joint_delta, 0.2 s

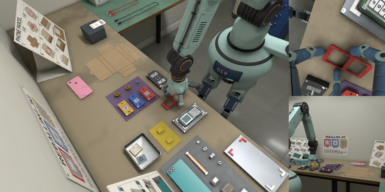R joints 16 31 124 5 21 -9, 351 -105 828, -5 1 -100, 98 -19 -6, 59, tips 0 -37 139, 33 18 139, -32 19 139. Torso joints 280. Base. Camera 801 137 1548, -41 -42 -81, -65 76 -6

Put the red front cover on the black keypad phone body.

R500503499501498499491t500505493i495498494m504497494
